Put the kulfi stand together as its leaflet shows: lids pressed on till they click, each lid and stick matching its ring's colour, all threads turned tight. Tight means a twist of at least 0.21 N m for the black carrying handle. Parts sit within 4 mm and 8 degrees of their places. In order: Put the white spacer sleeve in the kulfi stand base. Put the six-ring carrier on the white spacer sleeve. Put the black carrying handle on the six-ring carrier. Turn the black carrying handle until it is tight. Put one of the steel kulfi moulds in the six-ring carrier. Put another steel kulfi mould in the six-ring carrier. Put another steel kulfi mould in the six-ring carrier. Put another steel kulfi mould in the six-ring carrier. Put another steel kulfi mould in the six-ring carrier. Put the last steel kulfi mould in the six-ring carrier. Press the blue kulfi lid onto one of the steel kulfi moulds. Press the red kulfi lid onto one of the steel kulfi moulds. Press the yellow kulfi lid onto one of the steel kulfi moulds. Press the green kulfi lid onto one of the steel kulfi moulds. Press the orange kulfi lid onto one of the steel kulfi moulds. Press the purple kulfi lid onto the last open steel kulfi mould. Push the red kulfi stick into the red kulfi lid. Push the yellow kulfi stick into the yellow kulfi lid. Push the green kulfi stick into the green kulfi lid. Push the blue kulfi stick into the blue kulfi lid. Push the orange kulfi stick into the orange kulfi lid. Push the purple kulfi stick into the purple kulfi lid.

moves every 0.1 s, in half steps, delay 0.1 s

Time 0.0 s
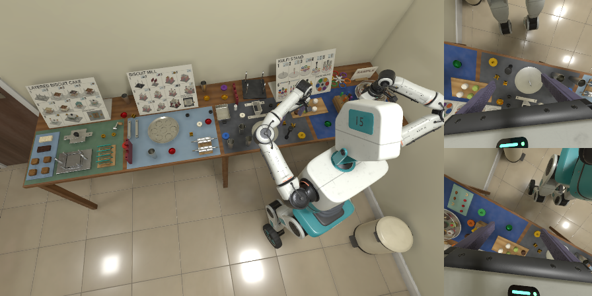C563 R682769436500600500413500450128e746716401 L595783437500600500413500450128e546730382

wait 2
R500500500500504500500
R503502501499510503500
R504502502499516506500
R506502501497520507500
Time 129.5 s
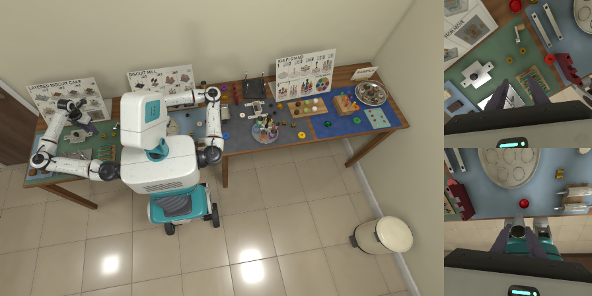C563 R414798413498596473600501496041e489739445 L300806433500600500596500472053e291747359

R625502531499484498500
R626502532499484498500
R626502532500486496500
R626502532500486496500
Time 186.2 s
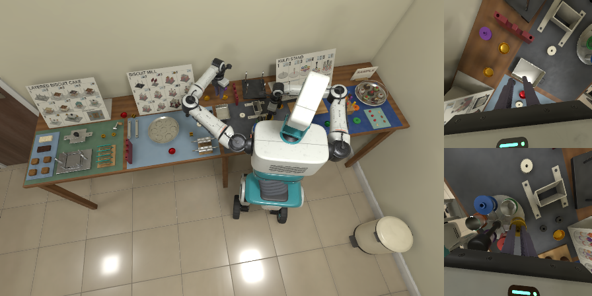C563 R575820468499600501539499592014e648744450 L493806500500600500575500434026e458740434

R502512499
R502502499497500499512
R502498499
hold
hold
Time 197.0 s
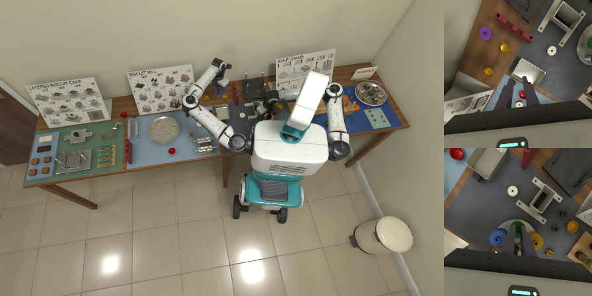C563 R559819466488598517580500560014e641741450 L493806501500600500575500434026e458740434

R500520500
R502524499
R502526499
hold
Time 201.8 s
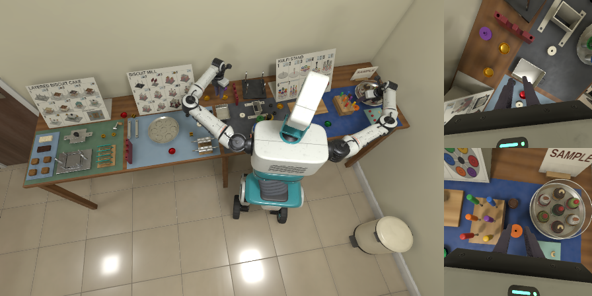C563 R735826503496593537599500512034e706757410 L493806501500600500575500434026e458740434

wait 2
R497518499
R494536499
R496552498
R497556499
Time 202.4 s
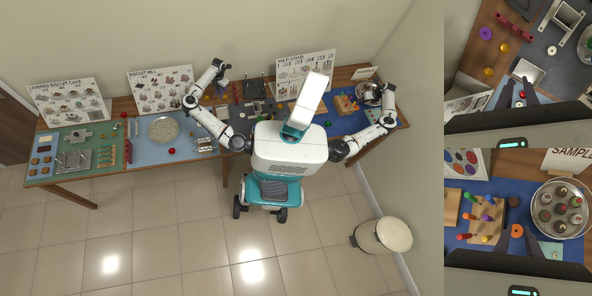C563 R734831503496593537599500512034e706760410 L493806501500600500575500434026e458740434

R498546501
R500528500
hold
R500502500
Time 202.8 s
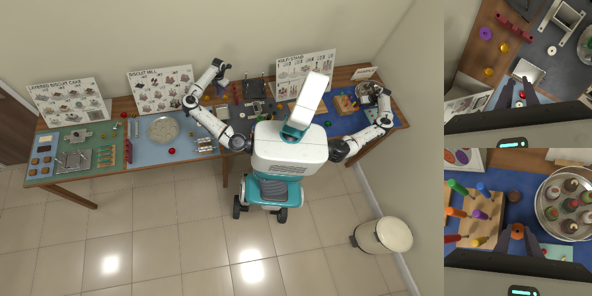C563 R734840502496593537599500512034e705762411 L493806501500600500575500434026e458740434

R500500500500500500466
hold
hold
hold
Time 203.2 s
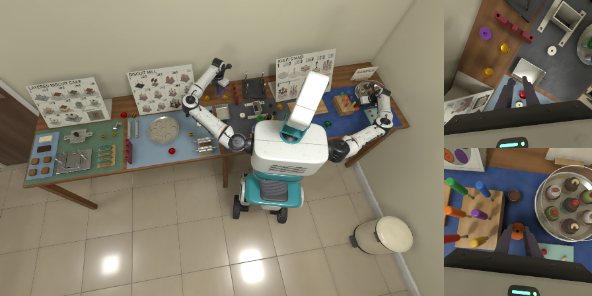C563 R734840503496593537599500512015e705762411 L493806501500600500575500434026e458740434

hold
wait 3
R500486500
R500468500e504480495
R500440500e506466494
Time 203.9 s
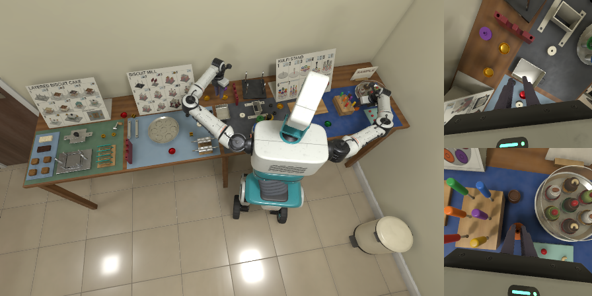C563 R734838502496593537599500512014e705760410 L493806501500600500575500434026e458740434

R500414500
R496394498
R487382494498498501500
R465384486498492501500
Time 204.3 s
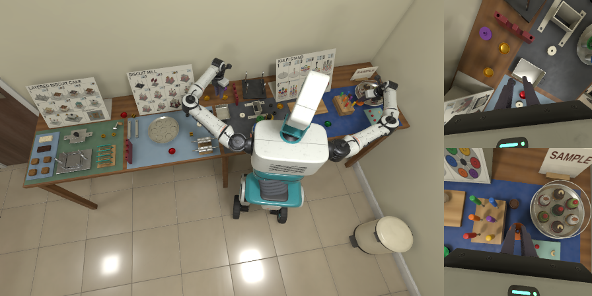C563 R733821502496593537599500512014e707754408 L493806501500600500575500434026e458740434

R441398478500486500500
R414426468500480500500
R394454458499476503500
R382482454499472503500
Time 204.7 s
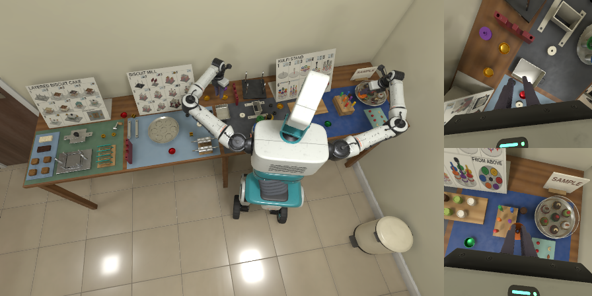C563 R721799498493593537598499522014e710747400 L493806500500600500575500434026e458740434

R379500453499472503500
R376508452497472502500
R375510451497470502500
R375512451499470503500
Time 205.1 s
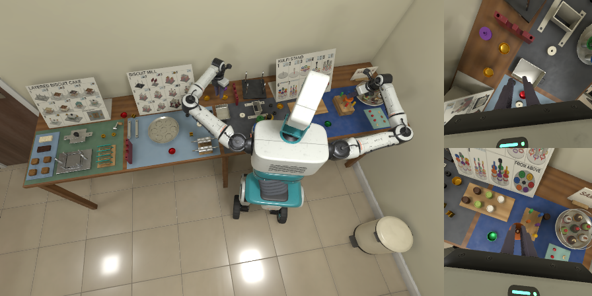C563 R695797488486593535591499541014e713749391 L493806500500600500575500434026e458740434

R375512451499472503500e501496490
R377512450498472504500
R376510452499470503500
R376510452498470501500
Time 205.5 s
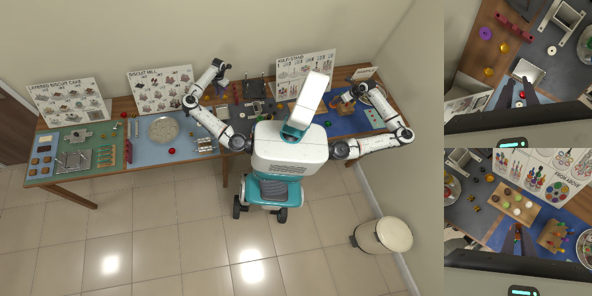C563 R665799476478593530579499561014e713749389 L493806501500600500575500434026e458740434

R377508450498472501500
R377510450499472503500
R378510451499470503500e483482548
R378510451497470502500
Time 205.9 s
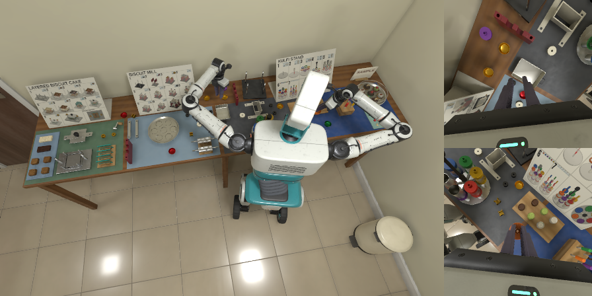C563 R638801465472593525564499577014e710746398 L493806501500600500575500434026e458740434

R378508451498472501500
R378508449499472503500
R379508450499472503500
R379508450499472503500e436478587
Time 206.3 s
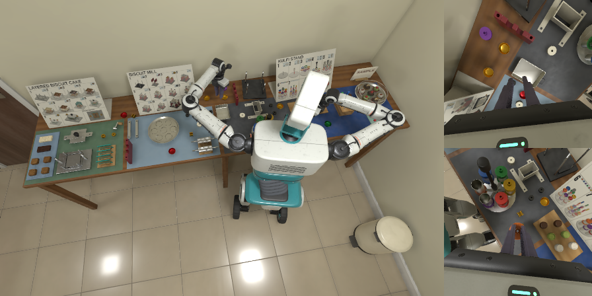C563 R615803456468593518549500587014e704743411 L493806501500600500575500434026e458740434

R379508450499472503500e420474587
R379508450501472502500e412478586
R383508453501472502500e402484580
R395508457499476503500
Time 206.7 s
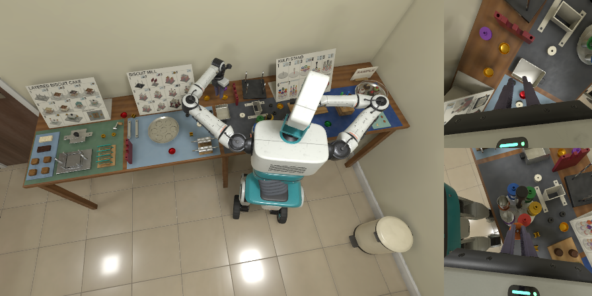C563 R589805445465593511529500596014e687737431 L493806501500600500575500434026e458740434

R414512464499480503500
R447520479499488503500
R477526493
R494522499
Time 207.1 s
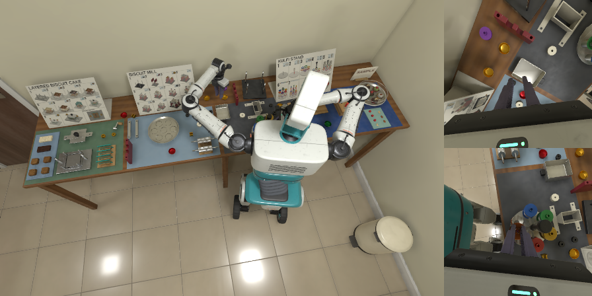C563 R570809437463593505515500599014e669738443 L493806501500600500575500434026e458740434

R500514500
hold
R501502502
hold
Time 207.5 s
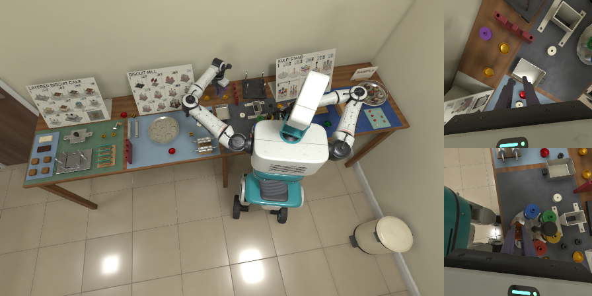C563 R569811437462592505515500599014e669739443 L493806501500600500575500434026e458740434

hold
hold
R488502503
R474504504
R467512504
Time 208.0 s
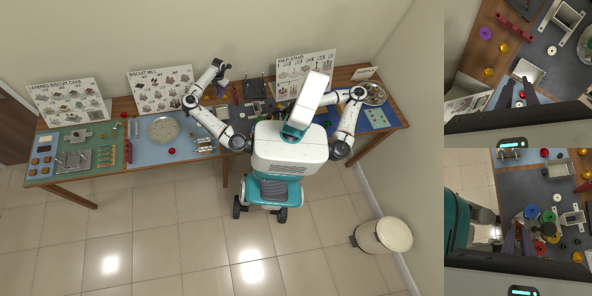C563 R569811438462593505515500599014e668739444 L493806500500600500575500434026e458740434

R470518505
R480520503
R493520500
R500520500
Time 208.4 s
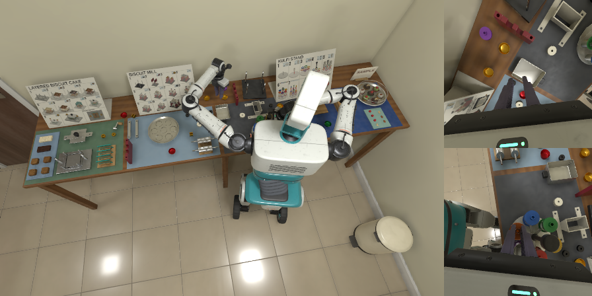C563 R563815439463593505515500599014e661741447 L493806501500600500575500434026e458740434

R500518500e498504501
R500516500e496500500
R500516500
R502520499
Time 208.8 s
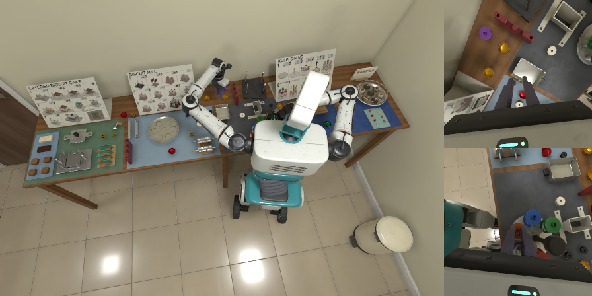C563 R562819439462592506515500599014e661742447 L493806500500600500575500434026e458740434

R502524499
R503526501
hold
hold
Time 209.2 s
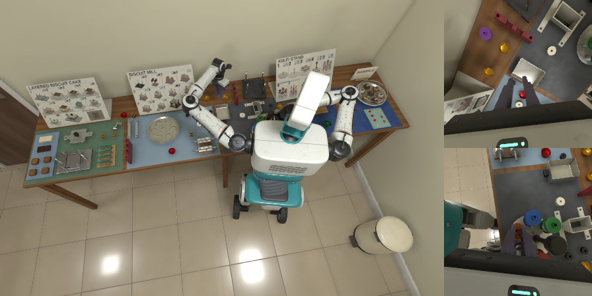C563 R562819438461592506515500599014e661743447 L493806500500600500575500434026e458740434

R503512501 L502504515502496499508
R503502501500498496512 L504506533505492497500
R501498502 L509508556507488493500
R500496500 L514508576513482490500
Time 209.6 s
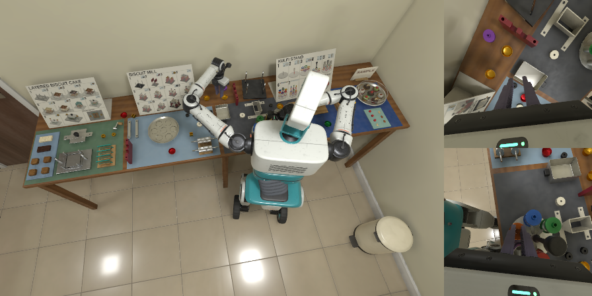C563 R563819439462592505514500599014e661743447 L494807505502600502578500437027e459740435

R500484500 L516512598519474488500
R507472503500502500500 L517516614523470488500
R536470516500510500500 L518518623526470489500e546512544
R569476528500516500500 L518522623526470489500e551518544
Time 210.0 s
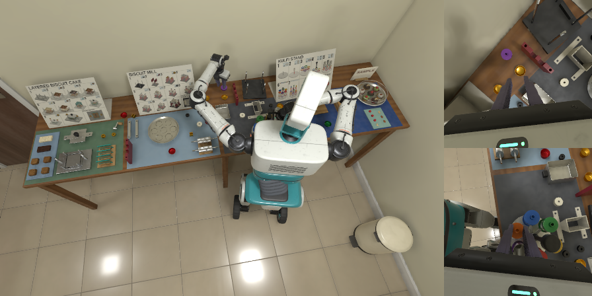C563 R564815439463593506515500599026e661741446 L497810527509598517588499453034e467743443

R597482539500522500500 L516536608524472492500e549524538
R613486545500526500500 L511552585520478495500
R619488548499526498500 L505562558515486498500
R621490550499526498500e596508416 L504564533511492498500
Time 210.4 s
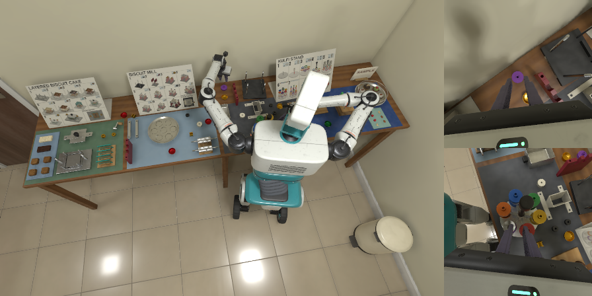C563 R589810449464592513535500594026e688741431 L501821549510594533596500471034e480750454

R621490550499528498500e583506413 L502552518
R621488550499528498500 L500536507
R621488550499528498500 L501522502
R619490548499528498500 L500516500
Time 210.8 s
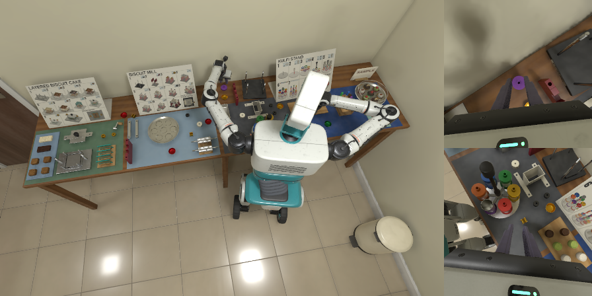C563 R616808460468593520554501584026e704744411 L501830552510593535596500473034e481755455

R607490544501524497500
R589492537501520497500
R564494526501516497500
R541496517502510499500
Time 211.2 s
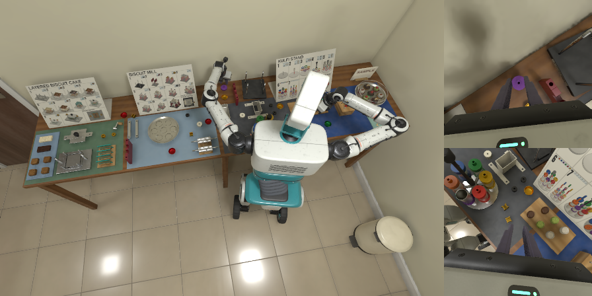C563 R634806467471593524565500576026e709746401 L501831552510593536596500473034e481755455

R520498509500506500500
R507500503
hold
hold
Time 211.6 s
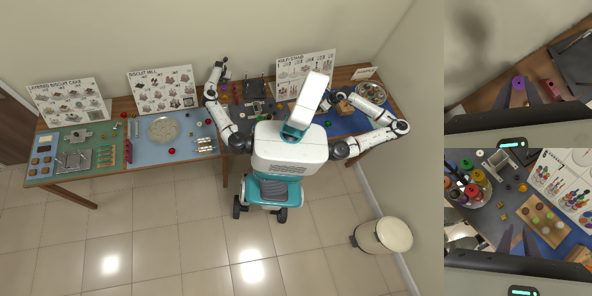C563 R638806469472593525568501573026e710747398 L501831552510593536596500473034e481755455

L500512500
L500524500
L500534500
L500536500
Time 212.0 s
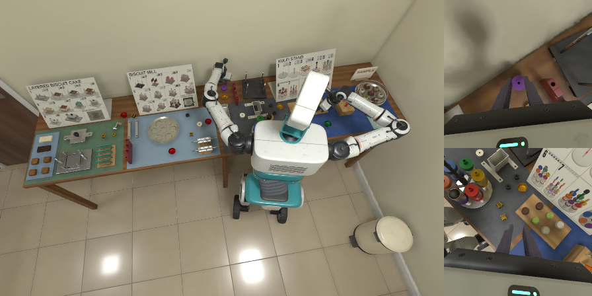C563 R638806469472593525568500573026e710747399 L501835552510593536596500473034e482758455

L500528500
L500518500500498500500
L498508501
hold
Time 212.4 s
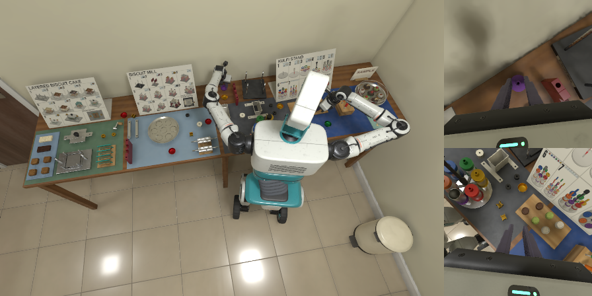C563 R638806469472593525568500573026e710747399 L501840552510593536596500473034e483760455

hold
L500500500500500500466
hold
L500502500
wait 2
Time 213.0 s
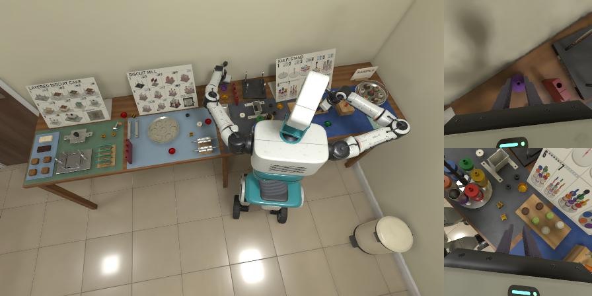C563 R638806469472593525568500573026e710747399 L501840552510593536596500473015e483760455

hold
hold
hold
L500486500
L501466497
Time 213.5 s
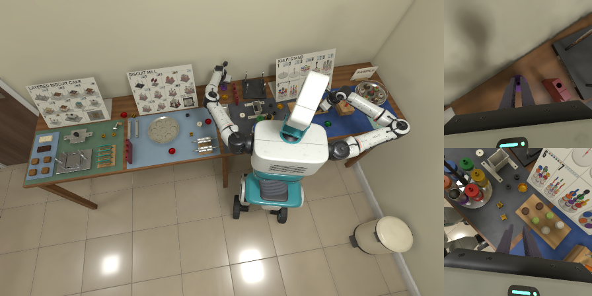C563 R638806469472593525568500573026e710747399 L501840552510593536596500473014e483760455

L504436495500504500500
L513414490500508500500
L530400477500516500500
L548400460500528500500
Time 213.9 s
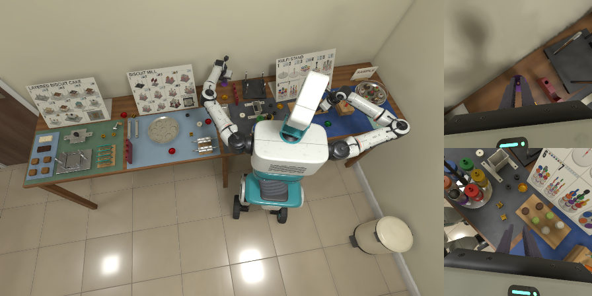C563 R638806469472593525568500573026e710747399 L503824550511593536595500469014e479753454

L570416442499542498500
L588438426499552498500
L597460418497558499500
L601476413497562499500e488488489
